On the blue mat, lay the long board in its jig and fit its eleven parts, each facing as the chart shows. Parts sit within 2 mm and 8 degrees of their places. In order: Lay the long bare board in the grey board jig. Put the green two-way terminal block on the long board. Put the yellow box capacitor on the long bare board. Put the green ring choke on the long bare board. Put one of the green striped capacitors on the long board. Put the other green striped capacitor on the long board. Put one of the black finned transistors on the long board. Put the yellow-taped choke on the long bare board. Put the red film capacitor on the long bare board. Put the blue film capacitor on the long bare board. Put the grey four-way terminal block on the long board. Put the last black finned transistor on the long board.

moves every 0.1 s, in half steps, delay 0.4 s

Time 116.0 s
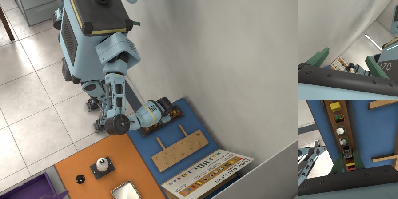C562 R561909423501600500553499415028e498832383 L515859563570451448429446455110e402879575

R506450496496500494500
R512436495491500487500
R521438489489500481500
R529446484489500479500
R535456482487500477500
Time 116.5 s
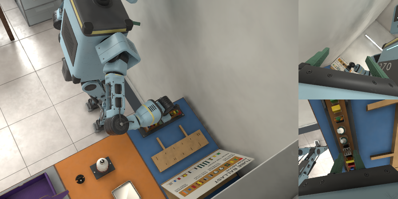C562 R561904423501600499553499415037e497832383 L515859563570451448429446456110e402879575

R535462482484500473500
R533464480484500471500
R533464482484500473500
R529466484486500475500
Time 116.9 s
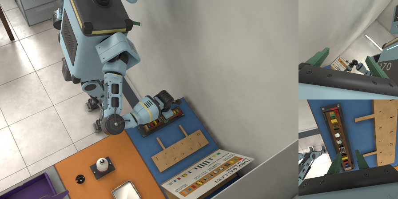C562 R566891420516598491552484416040e493832383 L515859563570451448429446456110e402879575

R525472486489500479500
R514484493493500488500
hold
R502500500
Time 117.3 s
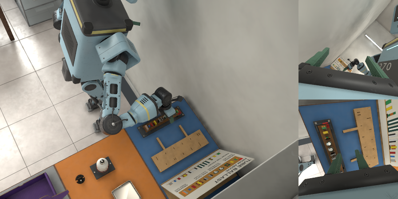C562 R574883416535591480546464419040e491833383 L515859563570451448429446456110e402879575

hold
hold
hold
hold
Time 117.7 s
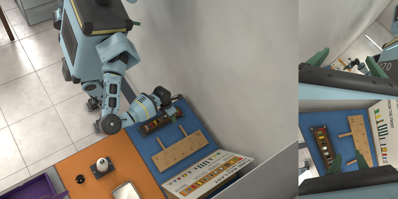C562 R576880415542588476544457421040e490833383 L515859563570451448429446456110e402879575

hold
hold
hold
hold
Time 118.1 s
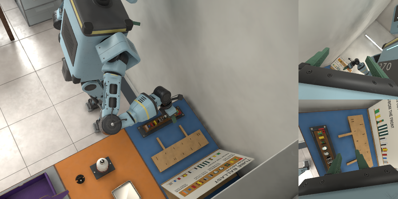C562 R576880414542588476544457421040e490833383 L515859563570451448429446456110e402879575

hold
hold
hold
hold
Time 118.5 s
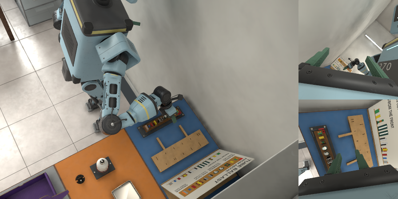C562 R576880414542588476544457421040e490833383 L515859563570451448429446456110e402879575

done
